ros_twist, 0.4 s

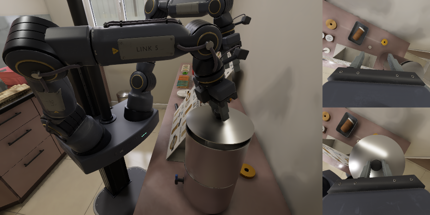R 523 70 1182, 18 33 -93, 88 -48 0, 31. L 457 321 1238, 31 9 -95, 71 -69 16, 69. Base. Camera 651 -326 1445, -57 64 -52, 76 64 -5

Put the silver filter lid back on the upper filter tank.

right_twist: {linear: {x: 0.000, y: 0.000, z: -0.011}, angular: {x: 0.00, y: 0.00, z: 0.00}}
right_gripper: {position: 0.000}
left_twist: {linear: {x: 0.000, y: 0.000, z: 0.000}, angular: {x: 0.00, y: 0.00, z: 0.00}}
left_gripper: {position: 0.069}
cmd_vel: {linear: {x: 0.000, y: 0.000}, angular: {z: 0.000}}
